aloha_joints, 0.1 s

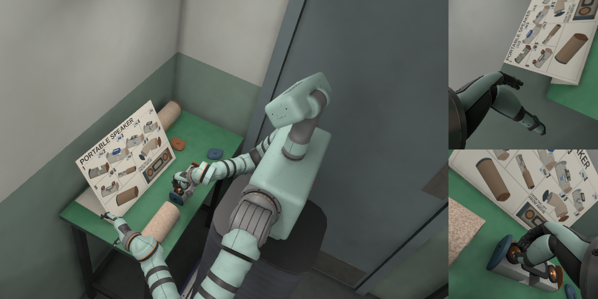R joints 18 10 -54 109 25 -121 111, 353 -26 62, 0 0 -100, 97 -24 0, 12, tips 13 28 103, 18 52 105, 3 54 104. L joints -3 60 -27 119 -10 -31 59, 436 299 134, 61 8 -79, -73 45 -51, 81, tips 13 10 103, 18 -89 104, 3 -89 105. Torso joints 356. Base. Camera -11 800 1263, 18 -67 -72, -89 -43 18
[-0.045, 1.042, -0.472, 2.082, -0.166, -0.545, 1.026, 1.00, 0.013, 0.010, 0.103, 0.018, -0.089, 0.104, 0.003, -0.089, 0.105, 0.314, 0.178, -0.939, 1.906, 0.436, -2.112, 1.939, 0.15, 0.013, 0.028, 0.103, 0.018, 0.052, 0.105, 0.003, 0.054, 0.104, 0.356, 0.000, 0.000, 0.000]

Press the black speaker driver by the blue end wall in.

[-0.045, 1.042, -0.472, 2.082, -0.166, -0.545, 1.026, 1.00, 0.013, 0.010, 0.103, 0.018, -0.089, 0.104, 0.003, -0.089, 0.105, 0.314, 0.179, -0.941, 1.904, 0.434, -2.108, 1.940, 0.23, 0.013, 0.024, 0.104, 0.018, 0.055, 0.105, 0.003, 0.054, 0.105, 0.356, 0.000, 0.000, 0.000]
